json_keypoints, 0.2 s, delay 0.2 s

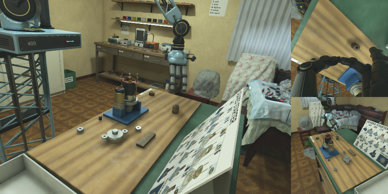R 702 344 143, 6 -6 -100, 48 -88 8, 3, tips 0 -16 157, 30 98 176, 0 11 159, -30 98 175. Base. Camera 913 -564 426, -35 86 -38, 91 41 10
{"arm": {"points": [695.2, 351.4, 262.6, 696.3, 354.3, 142.1, 707.5, 333.7, 144.0], "thumb": [0.0, -15.7, 157.3], "index": [30.3, 98.1, 175.5], "middle": [0.0, 11.1, 159.4], "ring": [-30.3, 98.2, 175.4]}, "base": [0.0, 0.0, 0.000]}

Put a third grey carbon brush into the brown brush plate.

{"arm": {"points": [639.5, 260.9, 317.1, 640.1, 261.3, 196.7, 650.5, 244.3, 198.3], "thumb": [0.0, -9.2, 154.2], "index": [30.3, 97.9, 175.6], "middle": [0.0, 1.4, 153.6], "ring": [-30.3, 98.1, 175.5]}}
